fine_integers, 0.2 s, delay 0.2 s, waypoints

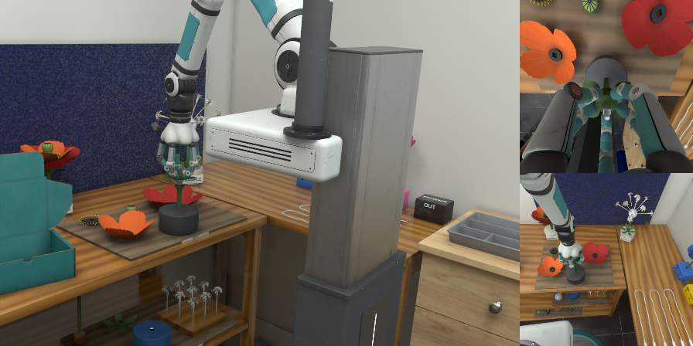R 510 -91 180, -1 -1 -100, -82 -57 1, 31, tips 0 -23 146, 23 -7 146, 14 20 146, -14 19 147, -22 -8 146. Camera -601 1117 641, 55 -79 -26, -81 -58 6
51025,-9114,17998,27703,-14513,-79,3111,0,-2337,14600,2268,-732,14602,1413,1956,14645,-1360,1875,14667,-2218,-773,14607

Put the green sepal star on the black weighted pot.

51028,-9112,16398,27711,-14518,-40,3564,0,-2575,14632,2372,-734,14603,1567,2114,14704,-1524,2095,14709,-2445,-881,14631
